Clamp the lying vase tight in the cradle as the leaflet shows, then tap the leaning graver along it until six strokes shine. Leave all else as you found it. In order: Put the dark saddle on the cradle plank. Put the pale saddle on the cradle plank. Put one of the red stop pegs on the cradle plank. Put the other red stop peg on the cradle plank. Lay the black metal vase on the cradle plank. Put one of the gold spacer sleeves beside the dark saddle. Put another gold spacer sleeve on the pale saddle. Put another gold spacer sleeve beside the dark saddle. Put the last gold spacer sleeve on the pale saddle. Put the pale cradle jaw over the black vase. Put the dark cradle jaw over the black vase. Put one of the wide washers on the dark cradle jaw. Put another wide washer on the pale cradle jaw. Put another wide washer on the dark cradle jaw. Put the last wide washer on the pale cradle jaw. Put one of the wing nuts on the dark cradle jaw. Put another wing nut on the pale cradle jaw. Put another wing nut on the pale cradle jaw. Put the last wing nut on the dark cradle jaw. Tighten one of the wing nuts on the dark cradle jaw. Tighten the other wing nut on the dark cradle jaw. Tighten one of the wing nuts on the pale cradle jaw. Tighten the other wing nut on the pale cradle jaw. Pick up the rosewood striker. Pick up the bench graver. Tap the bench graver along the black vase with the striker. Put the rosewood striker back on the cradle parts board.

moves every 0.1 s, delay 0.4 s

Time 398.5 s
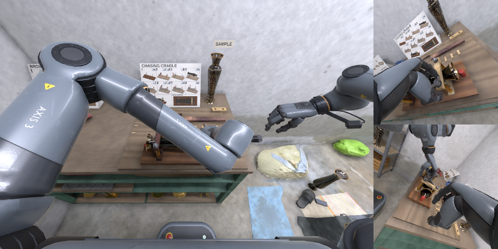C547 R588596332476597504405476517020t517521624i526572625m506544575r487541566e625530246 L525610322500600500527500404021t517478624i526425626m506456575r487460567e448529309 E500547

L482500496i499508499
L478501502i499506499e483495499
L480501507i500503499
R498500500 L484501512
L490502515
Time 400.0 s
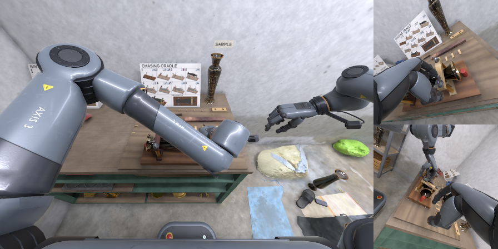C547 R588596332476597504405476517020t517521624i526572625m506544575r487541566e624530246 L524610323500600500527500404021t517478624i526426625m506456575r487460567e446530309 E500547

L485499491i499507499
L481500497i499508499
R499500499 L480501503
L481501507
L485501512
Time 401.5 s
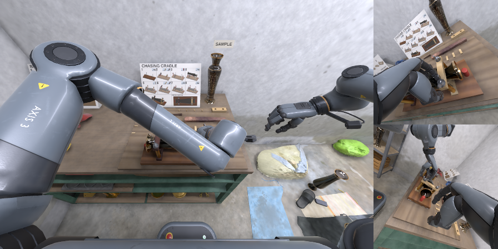C547 R588596332476597504405476517020t517521624i526572625m506544575r487541566e625530246 L522611323500600500526500404019t517478624i526429625m506456575r487460567e445529309 E500547

L492500487i499506499
L493500492i499507499
R499499500 Li499508499
L498500499
Li499504499
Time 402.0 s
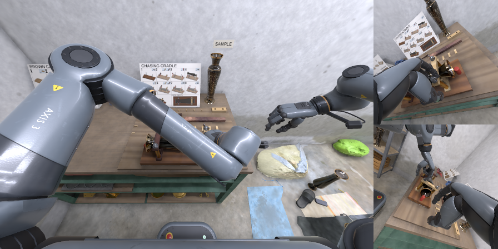C547 R588596332476597504405476517020t517521624i526572625m506544575r487541566e624530246 L527610317500600500526500404022t517478624i526423626m506456575r487460567e450530309 E500547

hold
L494500499i500503499
L487500499i500501500
L482500502i500499500
L481500507e484494498
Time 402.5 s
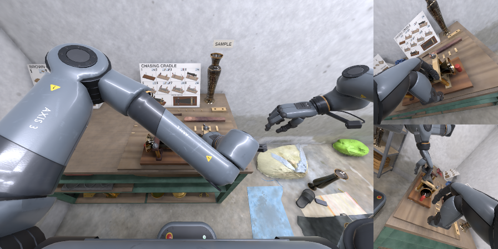C547 R588596332476597504405476517020t517521624i526572625m506544575r487541566e624530246 L526611315500600500526500403019t517479624i526429625m506456575r487460567e449530309 E500547

L484501511i500497501
L490502515i500496501
L498502516i500495501
L506502515i500495501
L513500509i500495501
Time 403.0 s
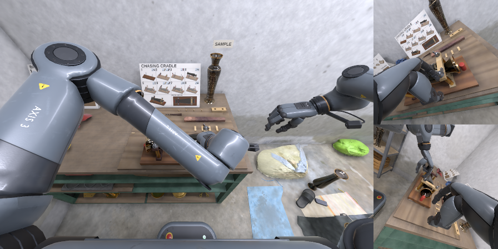C547 R588596332476597504405475517020t517521624i526572625m506544575r487541566e624530246 L520610316500600500526500403018t517478624i525433624m506456575r487460567e443528309 E500547

L517500502
L514500499i500497500
L508500499
hold
Li500501500
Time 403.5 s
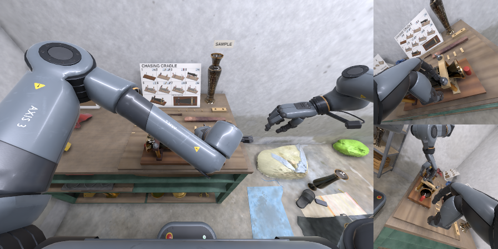C547 R588596332476597504405476517020t517521624i526572625m506544575r487541566e625530246 L520611322500600500526500404019t517478624i526429625m506456575r487460567e443529309 E500547

Lt500499500i500500499
L502499501500497499500t500495500i500501500
L501499503500492499500
L500500505500488499500t500496500i500500501
L498500506500487500500t500496500i500499500
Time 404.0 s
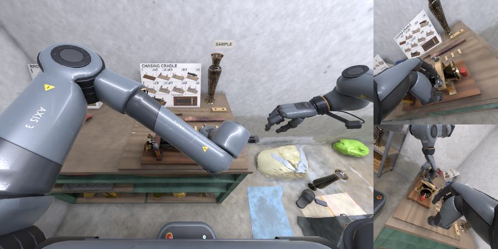C547 R588596332476597504405476517020t517521624i526572625m506544575r487541566e625530246 L523611322500600500527500404021t517478624i526426625m506456575r487460567e446530309 E500547

L498500505500490500500t500500499i500503499
Lt500496499i499508498m500500498r500500498
Lt500499500i500504500m500500499r500500499
Lt500498501i500504501m500500501r500500501
Li500503501m500500501r500500501
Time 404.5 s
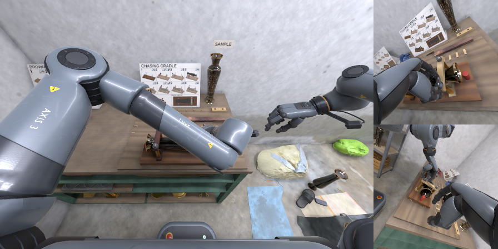C547 R588596332476597504405476517020t517521624i526572625m506544575r487541566e624530246 L523611324501600500541500409016t517473624i526425626m506456575r487460567e448531310 E500547

L499500500500503500500i499505500
L499500501500510500500t500498499e493495499
L500500501500516500500t500500499i500503500
L500500500500518500500t500501500
L500500500500518500500
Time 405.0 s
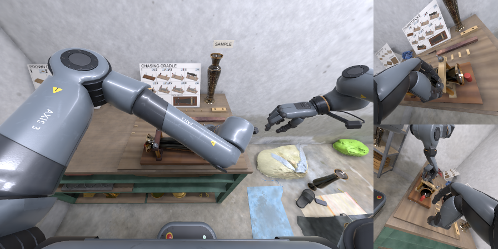C547 R588596332476597504405476517020t517521624i526572625m506544575r487541566e624530246 L523611325501600500545500411011t517471624i525431625m506456575r487460567e449531310 E500547

L500500501500519500500i500503499
L501500501500519499500e484495497
L501500501500519499500i500503499
L501499500500519499500i500503499
L502500501500518500500t498498500i500504499
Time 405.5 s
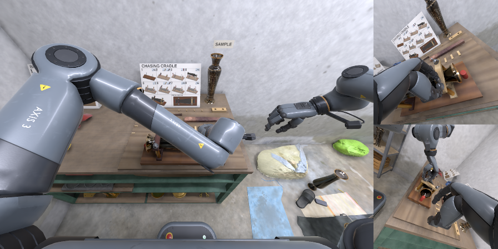C547 R588596332476597504405476517020t517521624i526572625m506544575r487541566e625530246 L523611325500600500520500402009t518471624i525435626m506456575r487460567e443530309 E500547

L502500501500519500500
L502499500500519499500e484497496
L502499500500519499500t497496499
L502500500500519499500i500504499
L502500500500519499500t496495499
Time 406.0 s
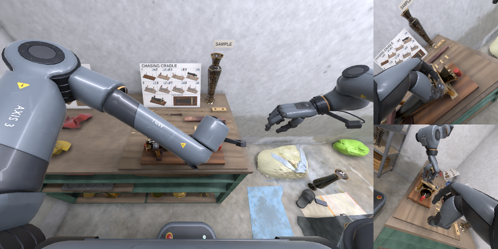C547 R588596332476597504405476517020t517521624i526572625m506544575r487541566e625530246 L523611326500600500485500401010t518473624i525435625m506456575r487460567e434528308 E500547

L502499500500520499500i500505499
L502499501500520500500t496493498e490495495
L501500501500519500500t495492498i499508498
L499500502500515499500
L498500504500509499500t496490498i499508498
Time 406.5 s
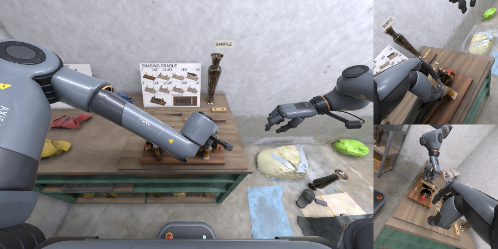C547 R588596332476597504405476517020t517521624i526572625m506544575r487541566e625530246 L523611326500600500453500412012t519474624i525435625m506456575r487460567e427527306 E500547

Lt497490497
R499501501 L497500506
R499501502 Lt497490497
L497500505t497494497i500499499
L498500503t497495498i501493501
